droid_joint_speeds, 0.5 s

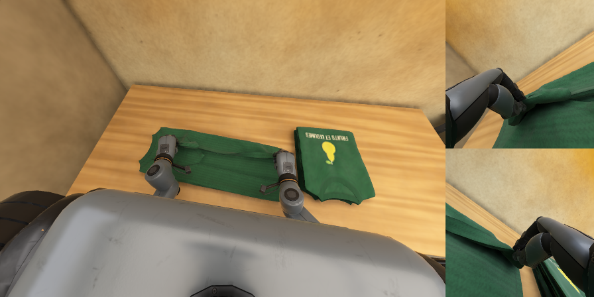R joints -25 42 -37 111 -78 -36 109, 428 -184 65, 60 1 -80, 80 0 60, 0, tips 16 34 124, 24 49 124, 6 50 126, -13 47 121. L joints -41 12 -16 118 -63 -24 74, 414 276 78, 49 14 -86, -83 -23 -51, 0, tips 15 -35 124, 24 -50 125, 6 -51 126, -13 -48 121. Torso joints 735. Base. Head 9 62. Camera 113 10 671, 46 7 -88, 16 -99 0

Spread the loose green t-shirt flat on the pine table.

[-0.01, 0.02, -0.01, -0.05, -0.15, -0.01, 0.17, 1.00, 0.000, 0.000, 0.000, 0.000, 0.000, 0.000, 0.000, 0.000, 0.000, 0.000, 0.000, 0.000, -0.03, -0.02, 0.02, -0.07, -0.26, 0.03, 0.27, 1.00, 0.000, 0.000, 0.000, 0.000, 0.000, 0.000, 0.000, 0.000, 0.000, 0.000, 0.000, 0.000, 0.001, 0.000, 0.000, 0.000, 0.00, 0.00]
